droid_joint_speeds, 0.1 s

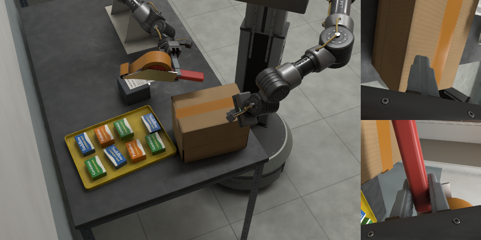R joints 58 61 -109 127 36 -25 -54, 510 -198 296, 79 57 -23, 2 36 93, 22. L joints 82 11 -96 57 -66 34 91, 572 31 240, -29 -54 -79, -66 -48 58, 0. Torso joints 874. Base. Camera 1554 243 1397, -59 -24 -77, -36 93 -2

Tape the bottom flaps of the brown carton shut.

[0.40, 0.65, -0.22, -0.08, -0.94, 0.19, -0.30, 1.00, -0.01, 0.00, 0.00, 0.00, 0.00, 0.00, 0.00, 1.00, 0.004, 0.000, 0.000, 0.00]
